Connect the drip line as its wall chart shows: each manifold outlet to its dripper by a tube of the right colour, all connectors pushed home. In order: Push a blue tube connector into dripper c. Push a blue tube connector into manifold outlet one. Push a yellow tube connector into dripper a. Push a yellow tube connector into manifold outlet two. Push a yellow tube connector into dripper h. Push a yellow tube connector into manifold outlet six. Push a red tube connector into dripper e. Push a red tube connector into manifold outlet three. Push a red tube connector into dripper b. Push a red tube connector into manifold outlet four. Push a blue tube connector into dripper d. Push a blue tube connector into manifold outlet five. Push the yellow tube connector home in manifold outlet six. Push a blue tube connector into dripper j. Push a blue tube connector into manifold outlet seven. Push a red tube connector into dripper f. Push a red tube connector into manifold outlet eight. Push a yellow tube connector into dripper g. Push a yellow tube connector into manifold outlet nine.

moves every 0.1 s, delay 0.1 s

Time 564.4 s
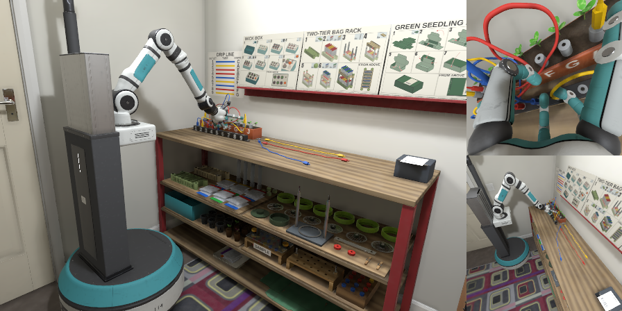C516 R490577718547555569470584455025t500480632i613463629m512517633r488517633l388464630e413464630

R500507497t500505500m497496500r503496500
R500507498t500502498i500501501m498498498r502498498
R500507498t500506496i496502504m495495496r505494496l501500501
R501508498t500510492i494502505m493493493r507492493l504501504
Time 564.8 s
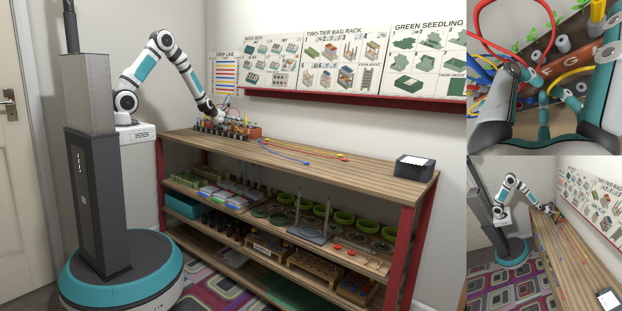C516 R489579718547555569470584455014t500485631i613463629m511511631r490511631l389464631e414465631

R501509498t500508495i492503507m493495496r507495496l507502506
R501509498t500503499i494502505m494499498r506498498l507502506
R500509498t500498503i494502505m496503502r504502501l507502505
R500511498t500496505m497506504r502505504l507502505
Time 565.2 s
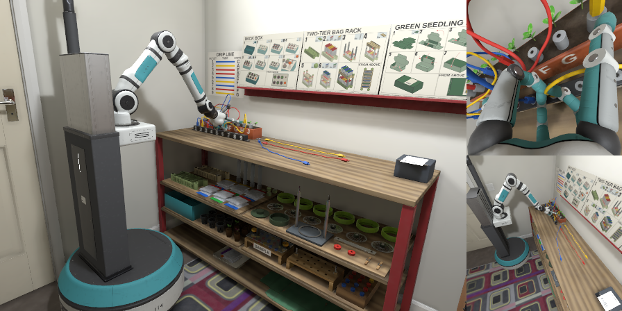C516 R489581717547554569470584455003t500492627i602467638m510503627r491503627l395465636e415466632

R500511498i499500500r502506504l502502502
R500511498i503499497l501502501
Rt500497502i512496491m502508506r497509506l487498489
Rm502510507r497511507l486498488
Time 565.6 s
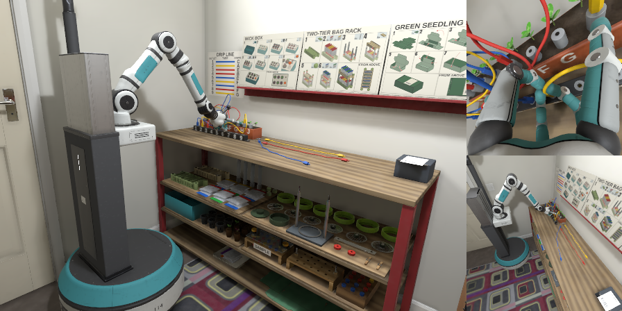C516 R489582717547554570469584455005t500488631i601467639m510502627r491501627l398465638e416467633

Ri510497492m502512509r498513508l487498489
Rm500512508r500513508l492500493
Rm498510505r502510504
Rm496510503r504509503l499502499
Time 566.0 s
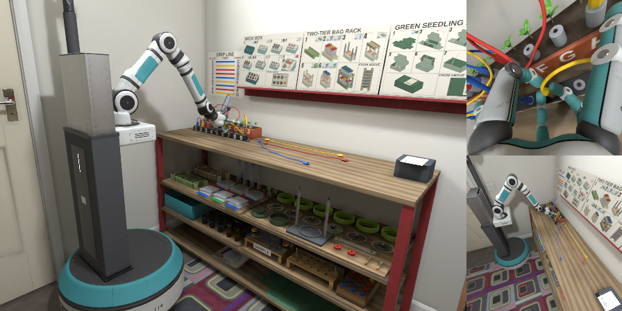C516 R489583717547555569469584455015t500486633i612464630m513509633r487509633l383462625e416467633

R500500498500500500500r505509503l503501503
R500501498m494509502r506509502l504500504
Rm493508501r508508501l504500504
Rm492506500r509506499
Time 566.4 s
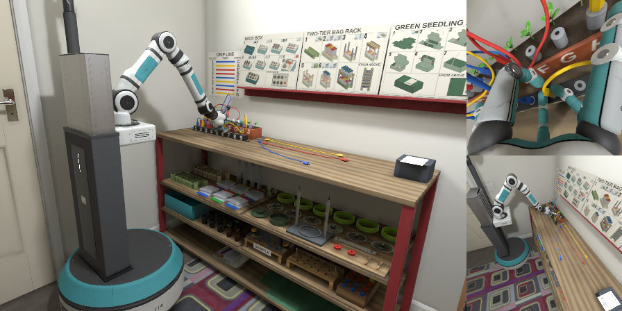C516 R489582717547555569469584455018t500486633i613464629m512513635r487514635l385463627e415467632

Rm492506499
R500504498t500498500m493507498r508506498
R500503498t500494500m494510498r506509498
R500501497t500491500m497513498r504512497
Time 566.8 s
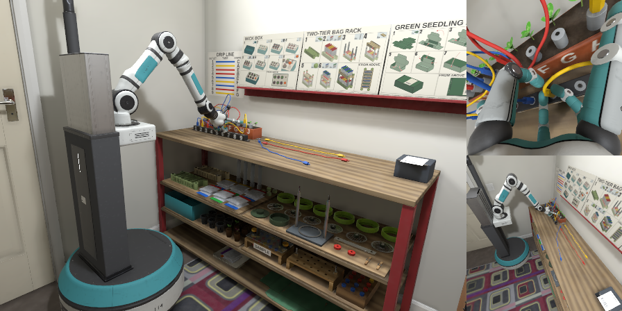C516 R490582718547555569469584455020t500485633i613464629m512515634r488515635l387463629e415467632

R500501497t500490500m499515498r502515497
R500501496t500489500m502517497r499516497
R499502496t500492500m504517498r498514497
R499502496t500495500m505515500r500510498
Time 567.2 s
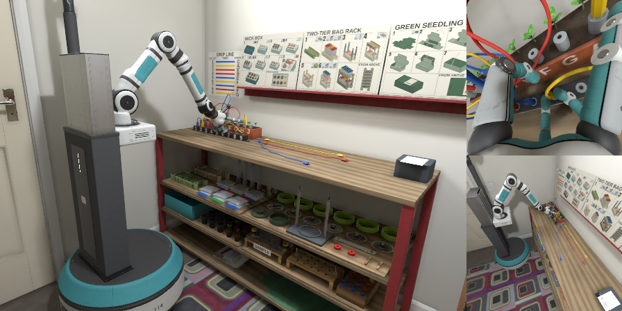C516 R490581718547554570470584455043t500472633i613464629m513523630r485530632l387463629e415466632

Rm504515502r499504499
R501502499m503511503r497494502
R501500499m502505504r498491502
Rm503502505r498491502
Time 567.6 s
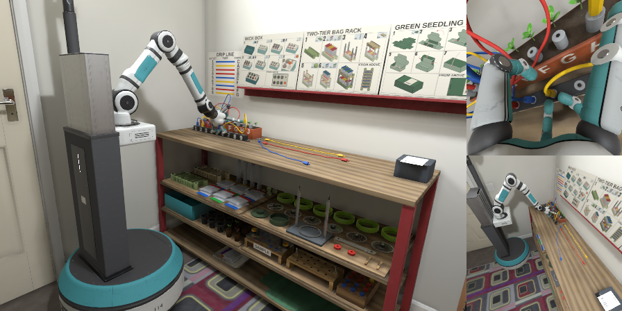C516 R489581717547555569469583454054t500469633i613464629m515534629r483533632l387463629e414466632

Rm503500505
Rm503499504
Rm503498504
Rm504497503
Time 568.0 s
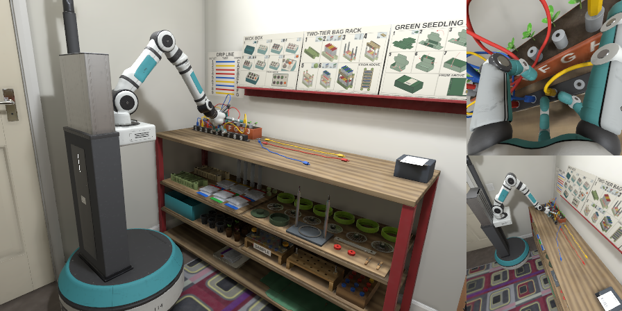C516 R489581717547555569469583454050t500469633i613464629m515533632r482526633l387463629e414465631

Rm504497503
Rm504497502
Rm504497502
Rm505496501
R502500501m505496501
R503497502
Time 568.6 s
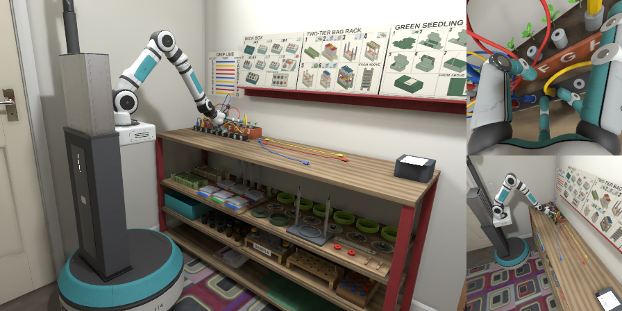C516 R489581717547556568468583454048t500468633i613464629m518527634r482526633l387463629e414465632

R504493502m504496500
R503491501m501498499
R501490500501499500500t500501500m498501498r501498500
R500493500t500504500m495499499r503495500
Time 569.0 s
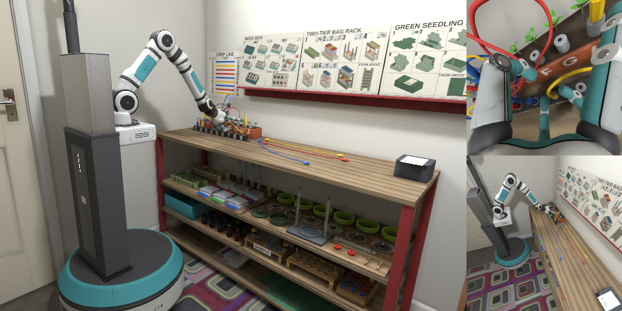C516 R490578718547555569469584455047t500468633i613464629m522524634r482526633l387463629e413464631

R501496499t500508500m493496499
Rt500508500m495496500r503495500
Rm496496500r503496500
Rt500501499m499499499r501498499
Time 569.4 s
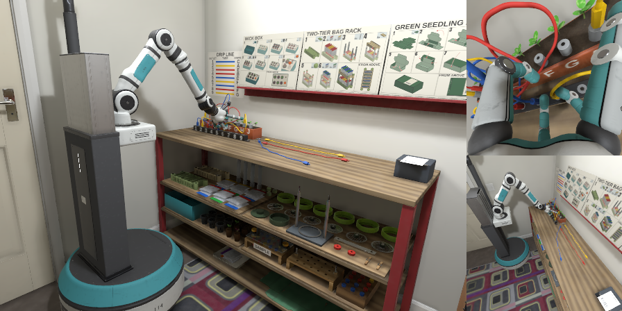C516 R490577718546555570469584455034t500477633i613464629m515521633r485520633l387463629e413464630

R500502498t500504497i498500502m497496497r503496497l503501503
R500504498t500503500i500500499m498497500r502497500l500501500
R500505498t500503501m496495501r502497501l500500499
R500505498t500503502i501500499m498497501r502497501
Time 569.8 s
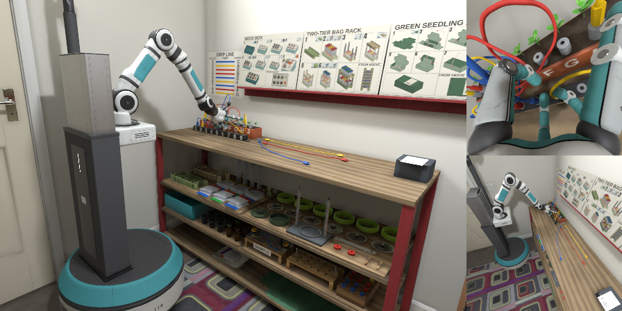C516 R490577718546555570469584455026t500480631i611464630m513518631r488517631l388464630e413464630

R500506497t500504501m497496500r503496500
R500507497t500505500m497496500r503496500
R500508497t500504497i498500502m497496498r503496498l497499497
R500508498t500509494i494502505m494494495r506494495l500500499
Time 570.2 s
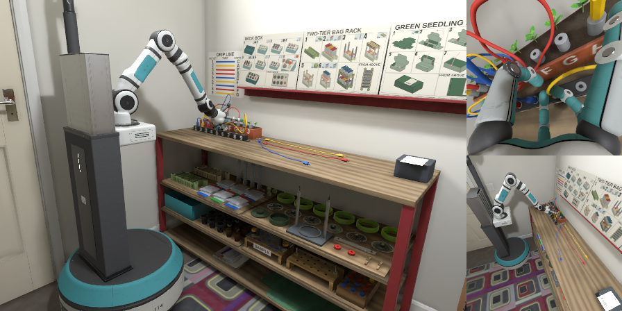C516 R489580717546555570469584455016t500484633i613464629m511513632r490512632l391465633e414465631

R500509498t500509493i494502505m493494494r507494494l503501503
R500509499t500505497i494502505m494498497r506498497l505502504
R500510499t500494505i505498496m500505504r500505504l492498493
R500511498t500492507i506498495m499508506r501508506l493499494
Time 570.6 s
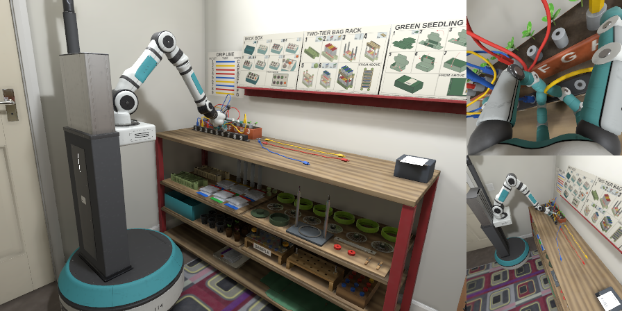C516 R489582717546554570469584455004t500491628i607465634m510505628r490505628l395465636e415467632

R500512498t500493506m498510507r501510506l491499492
R500513498t500498501m498511507r502511506l494500494
R499513498t500501499m498513508r502513507
Rm499515510r503515508l499500499
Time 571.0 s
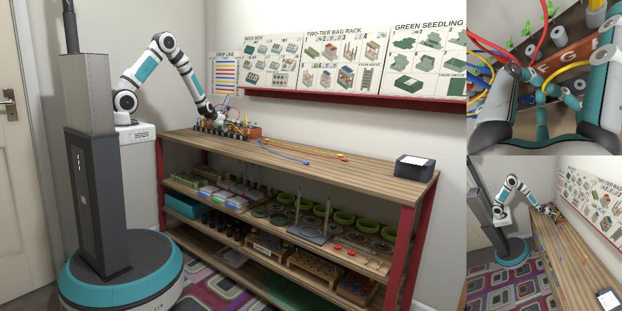C516 R489583717547554570469584456009t500484634i612464630m509503628r489504629l385463627e416467633

Rm499517510r503516508l502500502
R500513498m499519511r503518509
R500513498m499521511r503519509
Rm499522511r504520509
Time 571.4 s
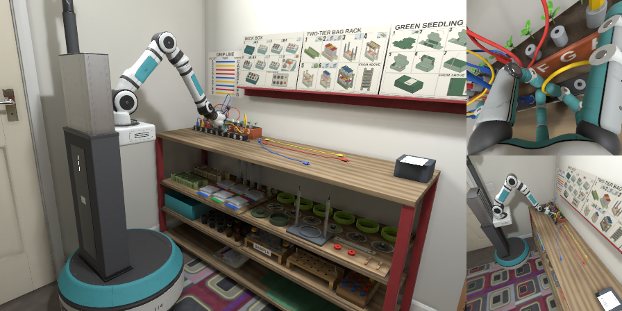C516 R489583717547554570470584455008t500485633i611464630m509503628r489504629l386463628e416467633

Rt500499500m500525511r503523509
R500511498t500495500m502530511r500527509
R499509498t500492500m507533510r498532508
R499505498t500490500m506532504r493535507
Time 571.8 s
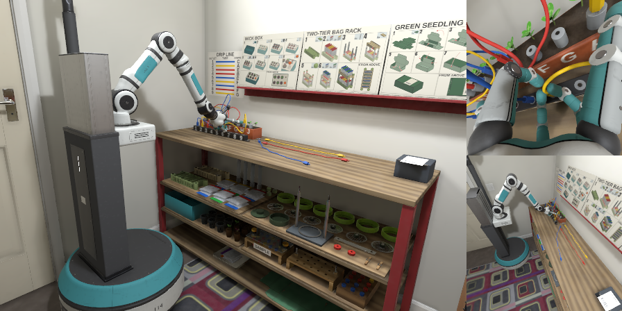C516 R489582717547554570469584455015t500484633i611464630m512513633r489507630l387463628e416467633

R499501496t500490500m508532502r494529501
R500501496m507529501r495522499
R499502496t500498500m506523501r496512500
R500502498m503514501r498506501
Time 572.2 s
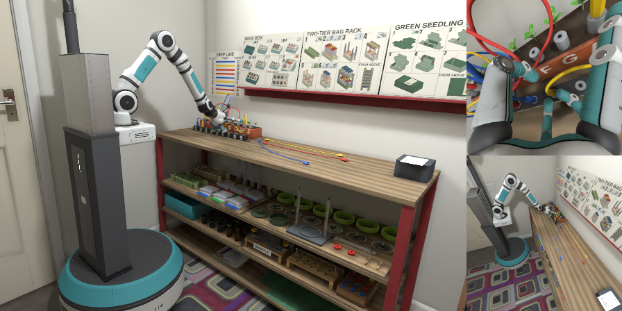C516 R489580717547555569469583454058t500472633i611464631m516536634r484540634l387463628e414465631

R501501499m502508501r499498501
R500500498m501504502r500494501
R499499496m500500502r501491500
R496497492m500497502r502486498
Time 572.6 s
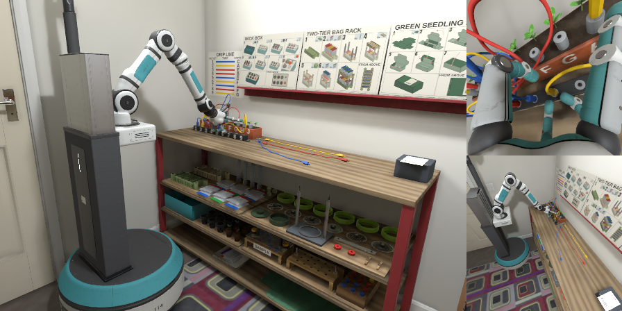C516 R489580717546555569469583454059t500472633i611464631m517540634r482538635l387463628e413465631

R493495488m499493501r501487498
R490493483m499487498r501490498
R486492478m500486497r500495499
R480488472
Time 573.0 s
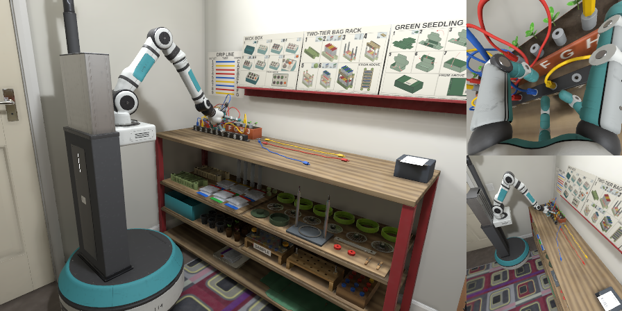C516 R485577711546555570469584455045t500472633i611464631m517530635r484524633l387463628e409460626

R475486468
R473485466
R473485466499498499500
R477486468497495495500
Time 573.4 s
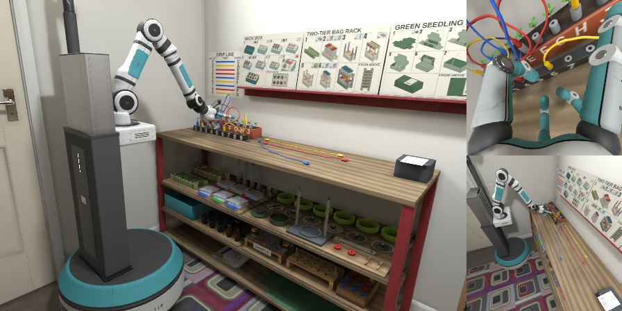C516 R474572700547555570469584455041t500472633i611464631m517523633r483523633l387463628e401454618

R483488472494492491500
R491490477489488487500
R498492479486484483500
R503493479485482480500
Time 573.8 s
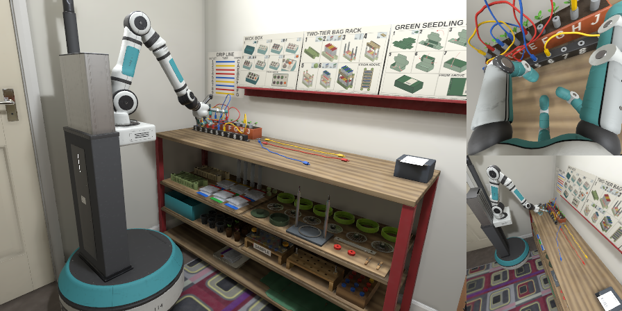C516 R466566687545556569491580441041t500472633i611464631m517523633r483523633l387463628e389449607

R506494478484482479500
R508495477483483479500
R509495475483483480500
R510496474483483480500
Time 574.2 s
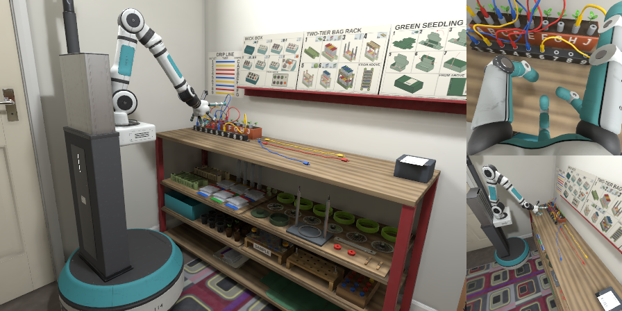C516 R468563678544560567531559426041t500472633i611464631m517523633r483523633l387463628e384448602

R512497474483482480500
R513497475483482481500
R514497475483482481500
R514499474483482481500
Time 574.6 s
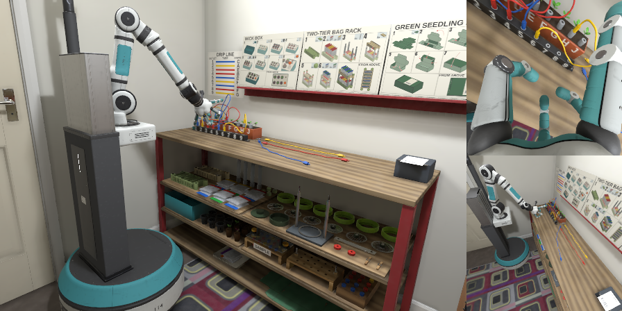C516 R472562667545564562565525428041t500472633i611464631m517523633r483523633l387463628e382447600

R515500474483481482500
R516500476483480482500
R518500477483480483500
R518501477483479484500
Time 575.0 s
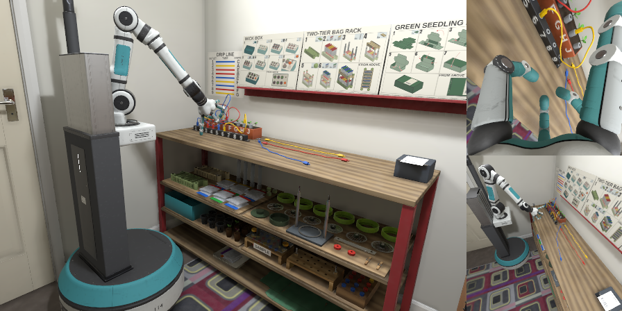C516 R479562656545568558585487449041t500472633i611464631m517523633r483523633l387463628e384447599

R519502478484478485500
R520503479485478485500
R520504481485477486500
R520504483485475487500
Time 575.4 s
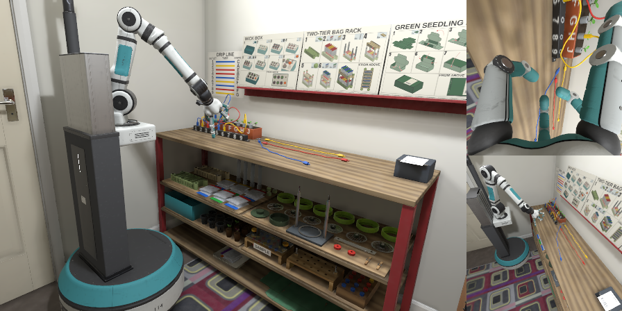C516 R487562647541572556590459486041t500472633i611464631m517523633r483523633l387463628e390448599

R521505485485475488500
R521506487487474489500
R521507489488473490500
R521508492488473490500
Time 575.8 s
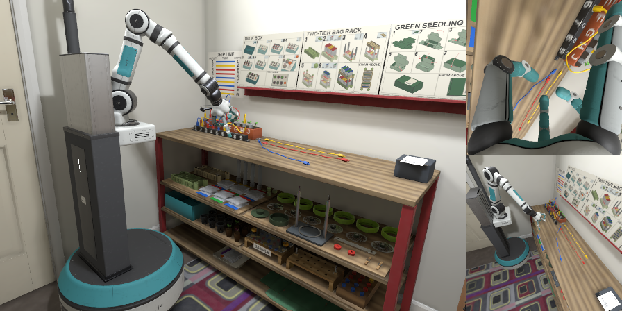C516 R494564642534577554580446526041t500472633i611464631m517523633r483523633l387463628e398450598

R520508495489473491500
R520509498489472492500
R519510501490471492500
R518510504491471493500
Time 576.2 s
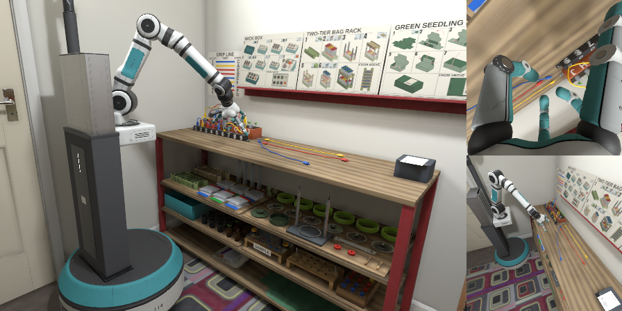C516 R504568640520583551549446569041t500472633i611464631m517523633r483523633l387463628e413457599

R517510506491471494500
R516510508491471494500
R515510509492470494500
R514510511492470495500
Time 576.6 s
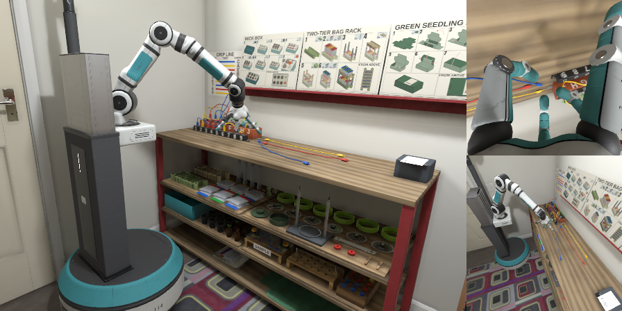C516 R510572643506589545507455589041t500472633i611464631m517523633r483523633l387463628e424464602

R514511512491470496500
R513511513491470496500
R512510513492470497500
R511510513492470497500
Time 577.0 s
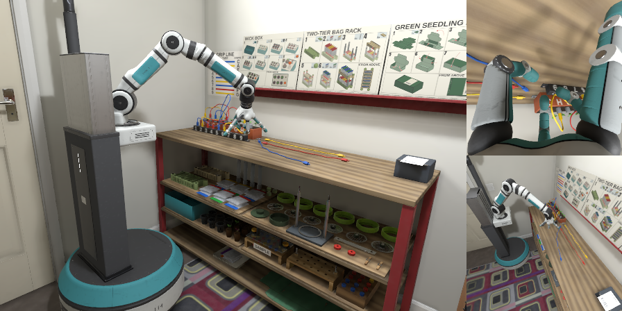C516 R516577648492594532463467587041t500472633i611464631m517523633r483523633l387463628e434473609

R510510513491470497500
R509510513490471498500
R509510512491473499500
R508514510492478500500
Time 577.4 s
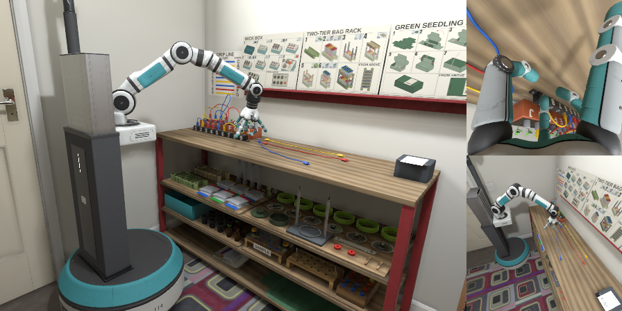C516 R520581653484598513427480566041t500472633i611464631m517523633r483523633l387463628e441484617

R508518509494484500500
R507522507497491500500
R505524506
R504522503
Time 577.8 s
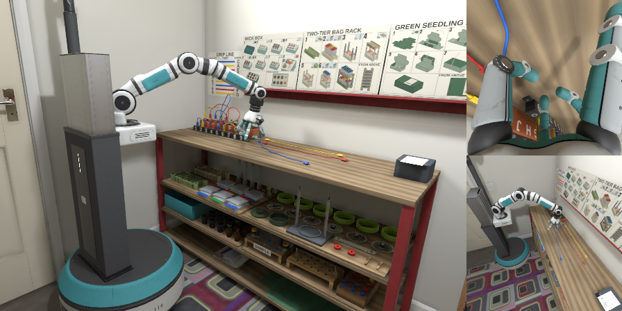C516 R523589657482598502415483550041t500472633i611464631m517523633r483523633l387463628e446493622

R502519501500500499500
R501513499
R500509499
hold
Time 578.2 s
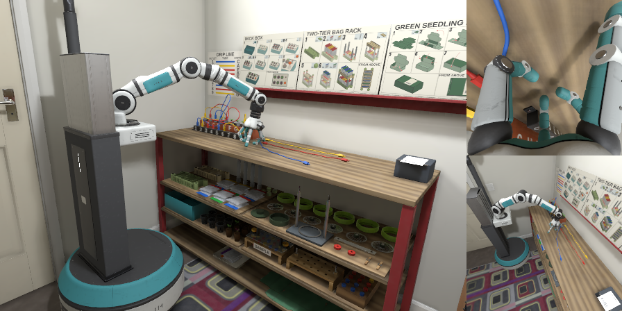C516 R524596658483599502415484550041t500472633i611464631m517523633r483523633l387463628e447496623

hold
Rl501501501
R498501496
R495501493l501501502
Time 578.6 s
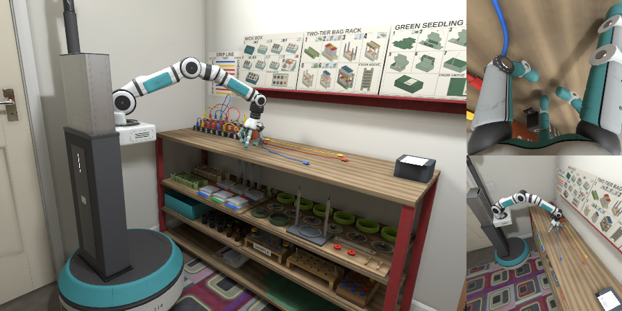C516 R524596658483599502415484550041t500472633i611464631m517523633r483523633l386463628e447495622

R490500488
R486500484l502500502
R485499482l503500503
R484500482
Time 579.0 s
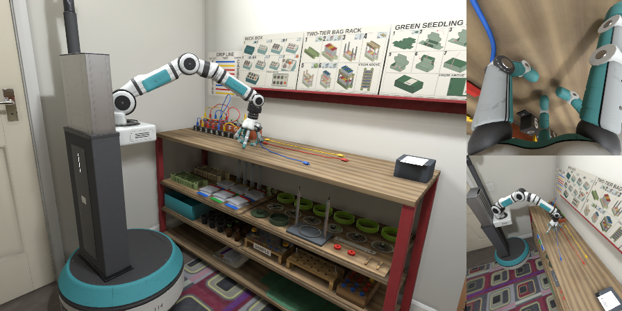C516 R519596653483599502415484550041t500472633i611464631m517523633r483523633l387463629e444488619

R483500481
R483500481l499500499
R484499481
R484499481l500500499
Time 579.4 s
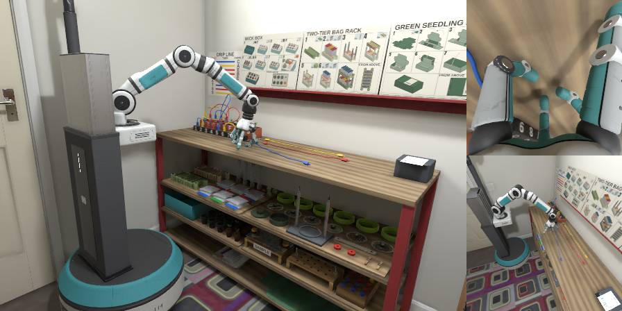C516 R511595645483599502415484550041t500472633i611464631m517523633r483523633l388463630e439481616

R484499481l499500499
R484499481l498499498
R487497484l496499496
R490492488l497499497
